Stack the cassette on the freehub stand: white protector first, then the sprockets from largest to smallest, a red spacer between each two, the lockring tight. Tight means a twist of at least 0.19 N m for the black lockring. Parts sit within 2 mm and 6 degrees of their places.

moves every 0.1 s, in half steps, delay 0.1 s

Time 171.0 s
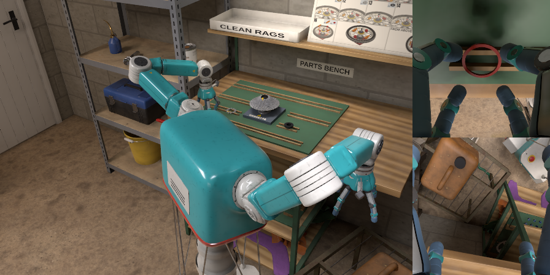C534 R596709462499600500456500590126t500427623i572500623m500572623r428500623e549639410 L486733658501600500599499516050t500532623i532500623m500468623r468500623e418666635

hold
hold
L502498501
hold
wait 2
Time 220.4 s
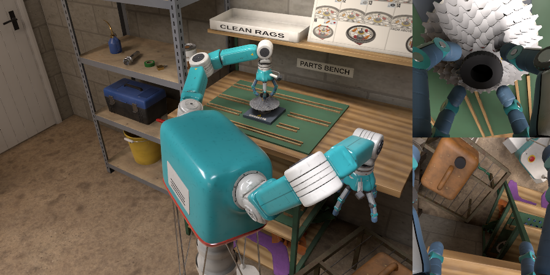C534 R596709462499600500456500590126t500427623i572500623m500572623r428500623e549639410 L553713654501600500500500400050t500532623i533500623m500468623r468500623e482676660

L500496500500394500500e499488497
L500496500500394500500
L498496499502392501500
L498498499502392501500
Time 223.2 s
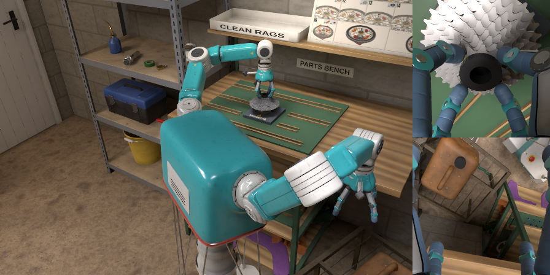C534 R596709462499600500456500590126t500427623i572500623m500572623r428500623e549639410 L553713654500600500432500574042t500527623i529500623m500472623r472500623e481669658

Lt500495500i495500500m500505500r505500500
Lt500499500i495500500m500499500r501500500
Lt500495498i494500498m500507498r507500498
Lt500485493i480500490m500522490r521500490
Lt500477488i470500482m500533482r532500482
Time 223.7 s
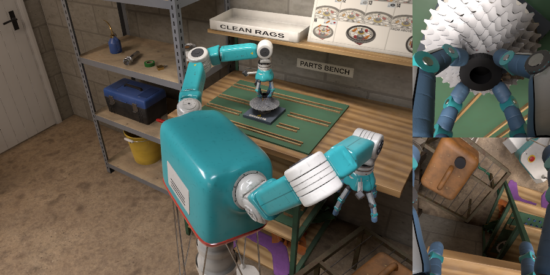C534 R596709462499600500456500590126t500427623i572500623m500572623r428500623e549639410 L553713654500600500432500574036t500524624i524500624m500474623r475500624e481669658

L500498500500508500500t500481491i475500487m500527486r527500486
L500496500500546500500t500480490i473500485m500529484r529500484
L498496499500586500500t500482491i476500487m500526486r525500487
L498496499501604498500
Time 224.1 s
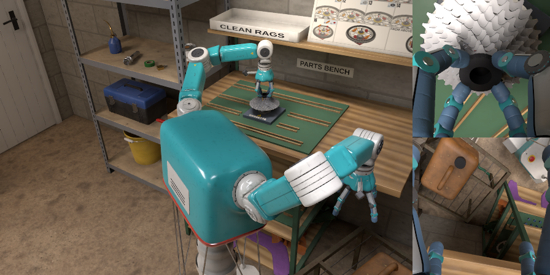C534 R596709462499600500456500590126t500427623i572500623m500572623r428500623e549639410 L553713654500600500444500583033t500522623i523500622m500476623r477500623e481670658

L498496499501608498500
L498496499500610500500
L498496499500610500500t500481490i474500486m500528485r527500485
L498496499500610500500t500480490i473500485m500529484r529500484
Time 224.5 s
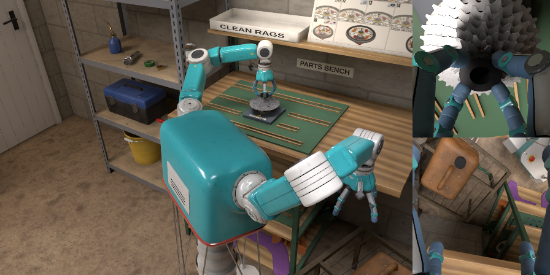C534 R596709462499600500456500590126t500427623i572500623m500572623r428500623e549639410 L553713654501600500519500598033t500522623i523500622m500476623r476500623e481672659

L498496499500610500500
L497496501500610500500t500478488i470500482m500532481r531500481e500500500
L496496500500610500500t500477487i468500481m500533480r533500480
L496496500500610500500t500476486i467500479m500535478r534500478
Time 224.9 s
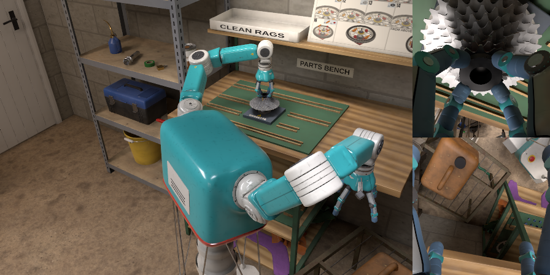C534 R596709462499600500456500590126t500427623i572500623m500572623r428500623e549639410 L553713654500600500585500553033t500522623i523500622m500476623r477500623e482673659

L496496500500610500500m500534478
L496496500500610500500
L496496500500610500500
L496496500500608500500
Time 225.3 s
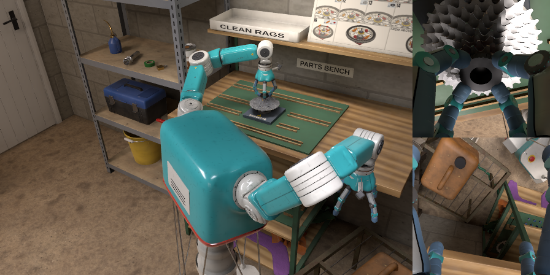C534 R596709462499600500456500590126t500427623i572500623m500572623r428500623e549639410 L553713654501600500597500474032t500522623i523500622m500476623r477500623e482674659

L496496503500608500500e500500500
L496496503500610500500
L496494503500610500500
L496496503500610500500
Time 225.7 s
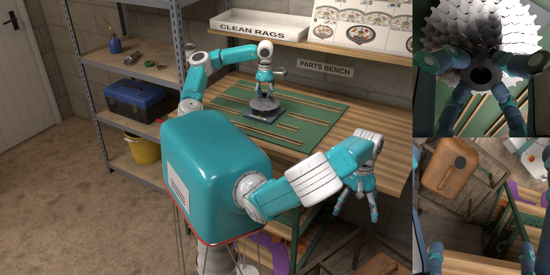C534 R596709462499600500456500590126t500427623i572500623m500572623r428500623e549639410 L553713654501600500547500412032t500522623i523500622m500476623r477500623e482675659

L496496503500610500500
L496494503500608500500
L496494503500608500500
L498494504500610500500e500500500
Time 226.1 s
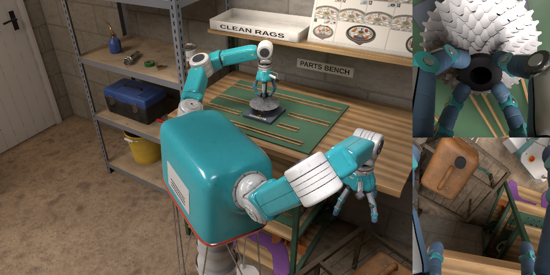C534 R596709462499600500456500590126t500427623i572500623m500572623r428500623e549639410 L553713654500600500468500405032t500522623i523500622m500476623r477500623e482677660

L498494504500610500500
L499494502500610500500
L499494502500604500500
L499496502501566498500
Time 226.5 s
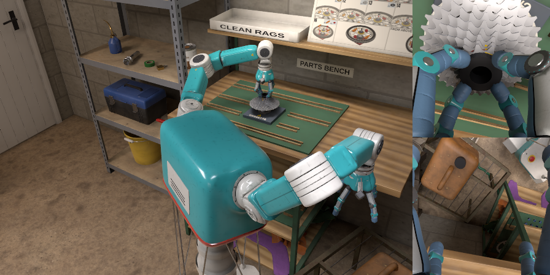C534 R596709462499600500456500590126t500427623i572500623m500572623r428500623e549639410 L553713654500600500410500457032t500522623i523500622m500477622r477500622e483678660

L497504501500526500500
hold
hold
Lt500480488i469500480m500531480r531500480
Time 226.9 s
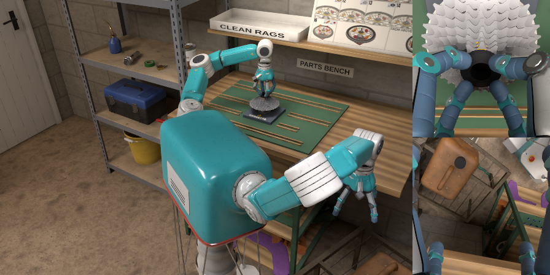C534 R596709462499600500456500590126t500427623i572500623m500572623r428500623e549639410 L553712654501600500401501484026t500519621i521500622m500479622r479500622e483678660

L497504501t500488493i478500488m500522488r522500488
Lt500504500i498500498m500502498r501500498
L497500501t500516502i513500501m500486501r486500501
L497484501t500519502i516500501m500483501r483500501
L495464496t500518502i518500502m500482502r483500502
L486442478500492500500t500507501i509500501m500492501r492500501
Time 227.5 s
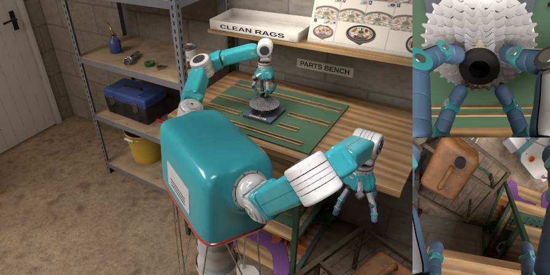C534 R596709462499600500456500590126t500427623i572500623m500572623r428500623e549639410 L553710654500600500401500485053t500534623i532500623m500468623r468500623e483678660

L473434460500482500500t500501500i503500500
L458442444500472500500i499500500e474466494
L451454432500464500500m500501500e464458492
L448460428500462500500t500499500e466464493
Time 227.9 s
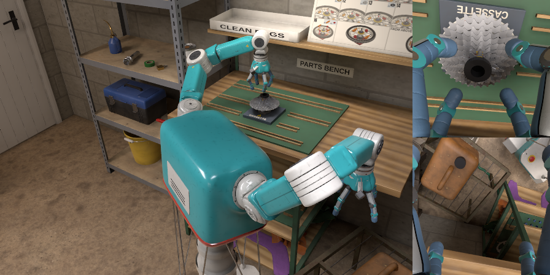C534 R596709462499600500456500590126t500427623i572500623m500572623r428500623e549639410 L546698645500600500405501470061t500537623i537500623m500463623r463500623e481672659

L451462432500464500500e472472493
L460470445500470500500
L471478459499478502500
L484486477
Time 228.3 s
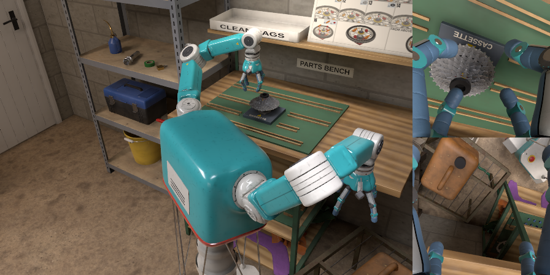C534 R596709462499600500456500590126t500427623i572500623m500572623r428500623e549639410 L536692632501600501415501448060t500537623i537500623m500463623r463500623e474666657

hold
hold
hold
hold
